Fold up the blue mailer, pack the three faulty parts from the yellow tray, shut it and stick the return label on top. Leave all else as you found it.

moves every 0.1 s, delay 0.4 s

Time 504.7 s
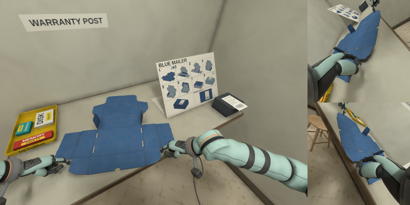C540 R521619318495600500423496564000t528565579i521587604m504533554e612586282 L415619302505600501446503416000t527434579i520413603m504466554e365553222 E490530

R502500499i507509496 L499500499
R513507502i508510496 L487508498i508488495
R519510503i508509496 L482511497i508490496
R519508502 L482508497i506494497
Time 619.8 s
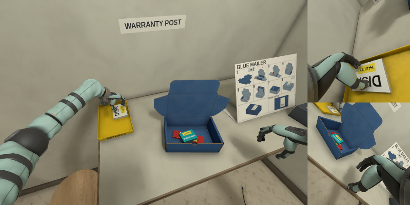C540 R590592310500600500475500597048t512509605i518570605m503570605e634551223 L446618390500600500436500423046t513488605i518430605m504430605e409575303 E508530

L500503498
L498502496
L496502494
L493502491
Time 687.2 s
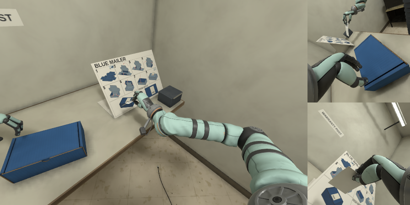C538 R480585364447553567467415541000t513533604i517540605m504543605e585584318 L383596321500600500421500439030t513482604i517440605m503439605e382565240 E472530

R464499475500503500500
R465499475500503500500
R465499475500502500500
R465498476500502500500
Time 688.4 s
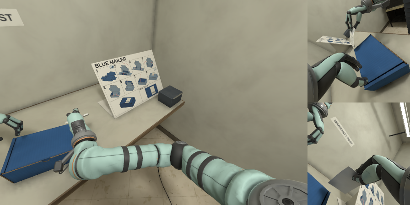C538 R429586332458553573473415546000t513533604i517540605m504543605e527601310 L383596321500600500421500439030t513482604i517440605m503439605e383565240 E472530

R482507485
R497515494
R504520497
R505522496e504505498 L505498501
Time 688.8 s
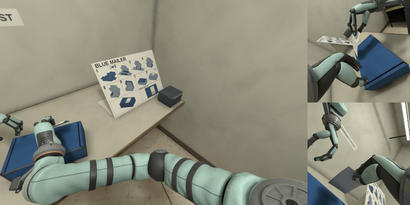C538 R415587322460553575475415547000t513533604i517540605m504543605e510598300 L383596321500600500421500439030t513482604i517440605m503439605e383565240 E472530

R505523493500500500500e503501501 L517502509
R505522492e502499503 L530505517
R505519494e501500502 L536506520
R504515497 L536507520
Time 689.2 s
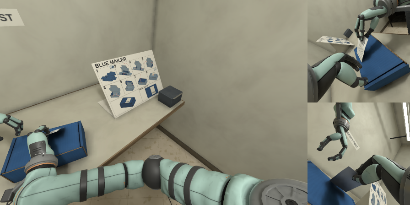C538 R415595320460553575475415547000t513533604i517540605m504543605e510601297 L384596321500600500421500439030t513482604i517440605m503439605e383565240 E472530

R503509498 L532508517501499500500
R502505498 L526510513
L519512509
L513512506
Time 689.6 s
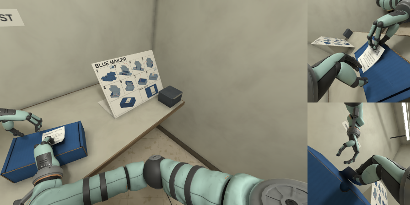C538 R416604318460553575475415546000t513533604i517540605m504543605e511601297 L398600330500600499421500439030t513482604i517440605m503439605e388568247 E472530

L507511503
L504509501
L502504500
hold
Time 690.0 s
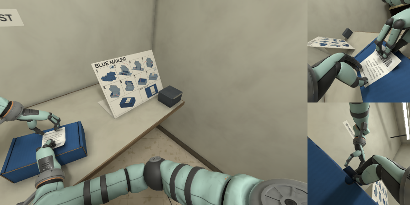C538 R416606317460553575475415547000t513533604i517541605m504542604e511602297 L406605335500600500421500438030t513482604i517440605m503439605e391571251 E472530

hold
hold
Lt500499500i500499501m500498501
R502499501
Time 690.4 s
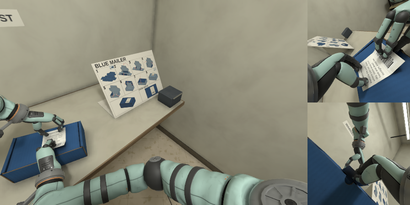C538 R416606318460553575475415547000t513533604i517541605m504542604e511602297 L407607335500600500421500438030t513482604i517440605m503440605e392572251 E472530

hold
Lm500498501
L501503499i501498500
Lm500498501
Rt502509497i500496499m500498499
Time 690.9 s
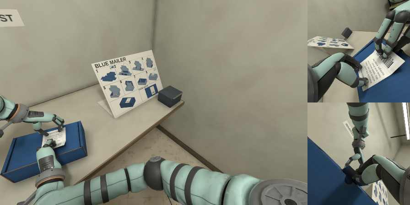C538 R416606318460553575475415547000t513533604i517541605m504542604e511602298 L407607336500600501421501438030t513482604i517440605m503440605e392572251 E472530

R501498501t501503499i500499500m500499500
R501496502t500499500i500501500m500501500 Lm500497501
R501496502t500498500m500501500
R501496502t500498500i500502501m500502500 Lt499499501
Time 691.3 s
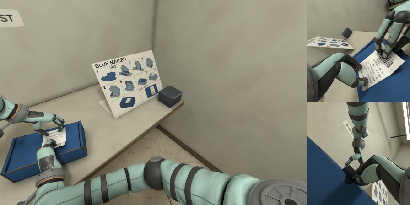C538 R416606318460553575475415547000t514533604i517541605m504542604e511602298 L407607336500600501421501438030t513482604i518439605m503440605e392572251 E472530

R500496502t499498500i500504501m500503500 Lm500497502
R500496502t499495500i500510501m500507500
R500496501t499490500i500516501m500510501 Li499500500
R501497501t498489499 Lt500499500i499501500
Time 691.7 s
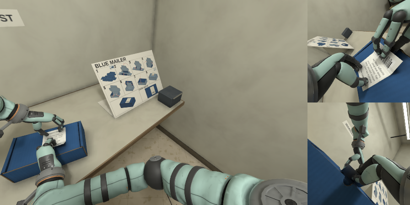C538 R416605319460553575475415547000t514530605i517541605m504544605e511602298 L407607335500600501421501438030t513482605i518439605m503440605e392572251 E472530

R501498500t498490499i500507499m500506500
R502498499t498493499m500503500 Lt500499499
R503498497
R504498495t498498500 Lm500496501
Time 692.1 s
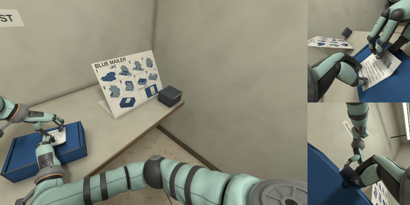C538 R416604319460553575475415547018t514523604i517554606m504552605e511601298 L407607335500600501421500438030t513482605i518439605m503440605e392572251 E472530

R505498492t498499500
R506498490
R506497489t497499500
R506497490
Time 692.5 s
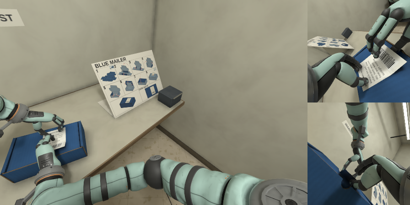C538 R417604318461553575475415547024t514519604i517555605m504555605e511602298 L407607335500600501421501438030t513483605i517440605m504440605e392572251 E472530

R506497489 Lt498499500i500499500
R506497489t498499500 Lm499496502
R505499492t501503501
R504500493t502505501 Li501500500
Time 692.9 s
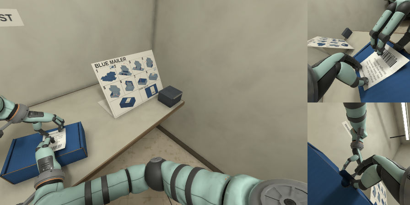C538 R418604316460553575475415546023t513520604i517555605m504555605e512603297 L407607335500600501421501438029t514482604i518440605m504439605e392572251 E472530

R505499493e501501499 Lt499501500
R505498492t501503500e501501499 Lm499497502
R503498495e500501499
Li499500500
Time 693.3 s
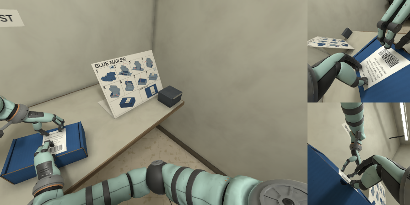C538 R420604312460553575475415547022t512521605i517555605m504555605e513605295 L407607335500600501421501438029t513481604i518439605m503439605e392572251 E472530

Lt499501500
Lm500497502
hold
R501499500
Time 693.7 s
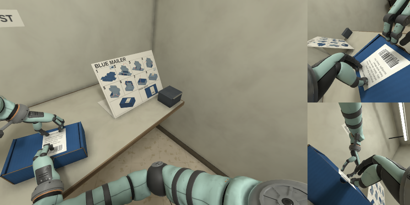C538 R421604310460553575475415547019t513524605i517555605m504555605e513605295 L407607335500600501421501438030t513482604i517439605m503439605e392572251 E472530

R504497496t500494500i500506500m500505500 L501501498
R508493488t500489500i500511500m500511500 L502497496
R510487484t500484500i500516500m500516500e501502497 L505494491
R510483485t500482500i500518500m500518500e498496503 L509491484t501500500
R509481490500500500500e497493507 L512493480m500501499
R510480497499500499500e500496506 L512500479m500502498
R512482504497500499500e504499506 L509506484m500502498
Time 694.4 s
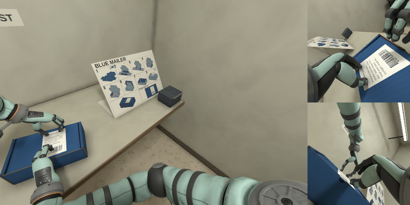C538 R424601305460553575475415547037t513515605i517564605m504564605e514607293 L408606333500600500421500438031t512482604i517439605m503437607e391572249 E472530

R515485509495500498500e508500508 L505508493
R518487512495501497500e510500509 L502506499
R520488514495501497500 L502503500
R520489514494500497500 L501500499
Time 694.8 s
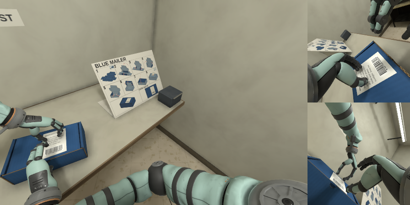C538 R427594303461555574474416548062t513502605i517577605m503577605e515605296 L412606326500600501421500438031t513482604i517439605m503438606e386575242 E472530

R519490514494500497500e511497513 L501495499i501499500
R519489515495501497500e510490519 L503492496m501500501
R520489514494501497500e510485523 L507490488
R516490509495500498500e508487519 L510494482
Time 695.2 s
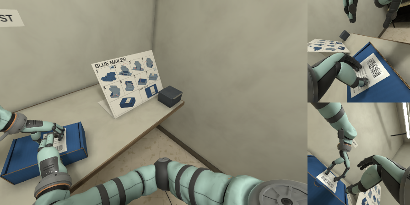C538 R435589309464564568470423556063t513501605i517577605m503577605e520606300 L412607325500600500421500438030t512482604i517440605m503439605e386576242 E472530

R508495503e504494509 L511500480
L509505485
R501499500 L504508493
L501507499
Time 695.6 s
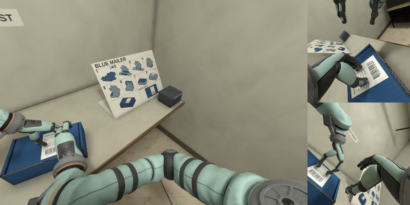C538 R443585315466571562467429562063t513501605i517577605m503577605e524601308 L415605321500600500421500438031t513482604i518439605m504439606e384575237 E472530

hold
L501499500m499499500
L501493500
L501490500
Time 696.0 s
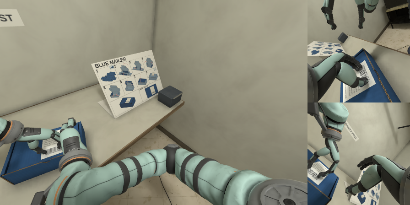C538 R444585315467571562467429562063t513501605i517577605m503577605e525601309 L417608317500600501421501438030t513482604i518439605m504440605e383577234 E472530

L501493499
hold
hold
hold
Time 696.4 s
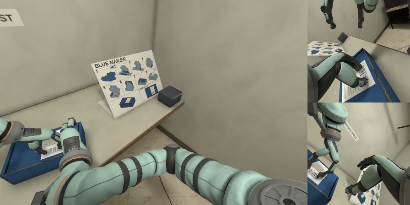C538 R444585315467571562467429562063t513501605i517577605m503577605e525601308 L417606317500600500421500438030t513482604i518439605m503439605e383576235 E472530

hold
hold
L502499501
hold
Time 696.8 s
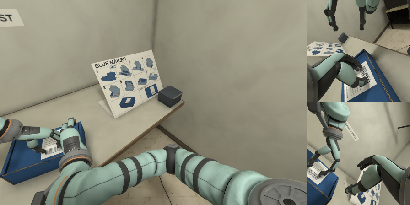C538 R444585315467571562467429562063t513501605i517577605m503577605e524601308 L417605317500600500421500438031t513482604i518439605m503439605e383575235 E472530

L502498500
L502498499
hold
L500497499t500504500i500497500m500497500
L493489497t500509500i500491500m500491500
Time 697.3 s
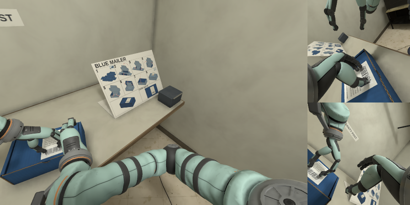C538 R444585315467571562467429562063t513501605i517577605m503577605e524601308 L417606317500600500421500438031t513482604i518439605m503439605e383575235 E472530

L486480495t500514500i500487500m500487500
L483476494t500511500
L481477494
L480480493
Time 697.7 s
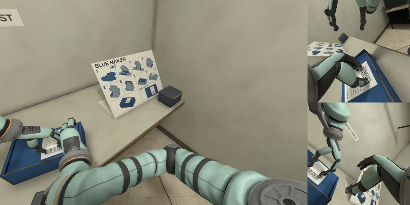C538 R444585315467571562467429562063t513501605i517577605m503577605e524601308 L415604317500600500421500438036t513485604i518436605m503436605e382574234 E472530

L479481492
L479481491
L479482491
L478483491
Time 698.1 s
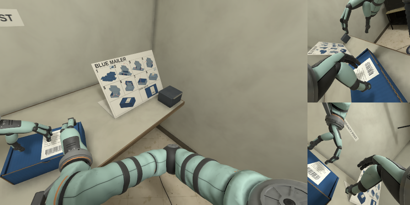C538 R444585315467571562467429562063t513501605i517577605m503577605e525601309 L406595314500600500421500438057t513496604i518426605m503426605e379568232 E472530

L480484492
L488489495
hold
hold
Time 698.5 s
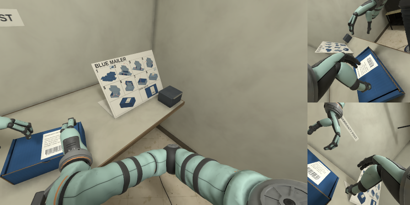C538 R444585315467571562467429562063t513501605i517577605m503577605e525601309 L395586310500600501421501438057t513496604i518426605m503426605e377563228 E472530

hold
hold
hold
hold
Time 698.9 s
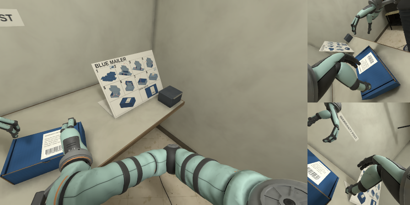C538 R444585315467571562467429562063t513501605i517577605m503577605e525601309 L393585309500600500421500438057t513496604i518426605m503426605e376561227 E472530

hold
hold
hold
hold
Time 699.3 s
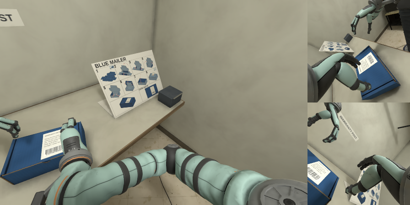C538 R444585315467571562467429562063t513501605i517577605m503577605e525601309 L393585309500600500421500438057t513496604i518426605m503426605e376561227 E472530

hold
hold
hold
hold
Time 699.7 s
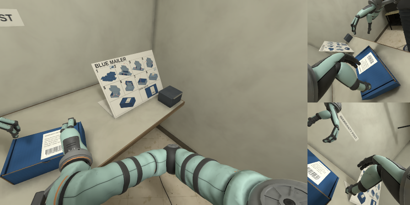C538 R444585315467571562467429562063t513501605i517577605m503577605e525601309 L393585309500600500421500438057t513496604i518426605m503426605e376561227 E472530

done
